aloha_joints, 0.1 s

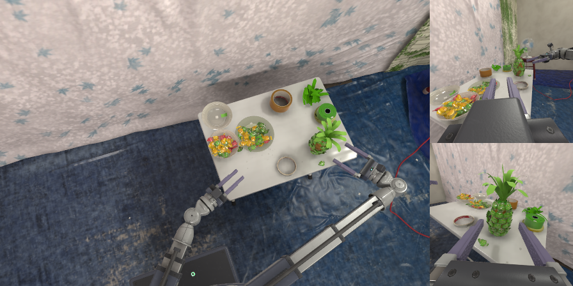R joints 75 186 186 80 -105 88, 454 -796 98, 85 51 -17, 51 -86 -1, 80. L joints -41 27 33 90 -26 -90, 495 -349 139, 40 -92 0, -92 -40 0, 25. Torso joints 150. Camera 209 -150 1457, 32 -11 -94, -32 -95 0
[-0.710, 0.027, 0.033, 1.572, -0.447, -1.568, 0.31, 1.305, 0.186, 0.186, 1.396, -1.840, 1.531, 1.00, 0.150]

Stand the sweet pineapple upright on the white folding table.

[-0.710, 0.027, 0.033, 1.572, -0.447, -1.568, 0.31, 1.311, 0.187, 0.187, 1.395, -1.848, 1.531, 1.00, 0.150]
